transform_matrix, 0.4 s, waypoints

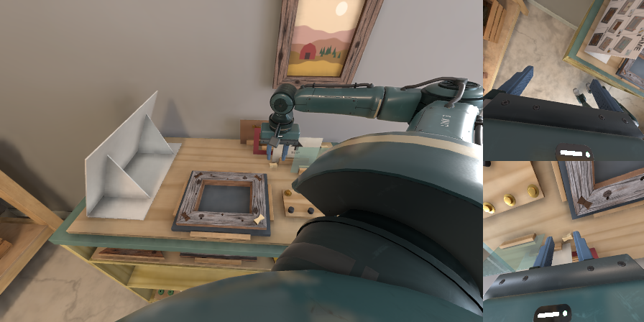R 339 -477 118, 3 -9 -100, 79 62 -3, 38. L 596 253 416, 29 -19 -94, -56 -83 -1, 110. Base. Head -45 42. Camera 88 -59 522, 52 -53 -67, -71 -71 0
right matrix: -0.618 0.786 0.032 0.339 0.782 0.618 -0.087 -0.477 -0.088 -0.029 -0.996 0.118; gripper: 0.038
left matrix: 0.779 -0.557 0.287 0.596 -0.525 -0.831 -0.186 0.253 0.342 -0.006 -0.940 0.416; gripper: 0.110
base: 0.000 0.000 0.000
head: -0.786 0.734

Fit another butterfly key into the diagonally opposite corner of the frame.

right matrix: -0.761 0.646 0.058 0.368 0.635 0.760 -0.138 -0.515 -0.133 -0.068 -0.989 0.128
left matrix: 0.780 -0.557 0.287 0.597 -0.525 -0.831 -0.186 0.253 0.342 -0.006 -0.940 0.415
head: -0.784 0.734
